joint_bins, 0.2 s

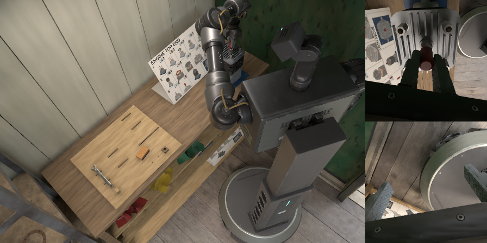R joints 17 28 -123 58 0 -25 -136, 105 -322 537, 0 0 -100, -97 26 0, 110. L joints 108 -7 -121 63 -68 30 -97, 603 18 1146, 1 0 -100, -98 -21 -1, 19. Torso joints 890. Base. Camera -494 492 2332, 52 -7 -85, -28 -96 -9

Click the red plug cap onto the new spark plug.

128 128 128 128 128 128 128 255 129 128 128 128 128 128 128 31 128 128 128 128
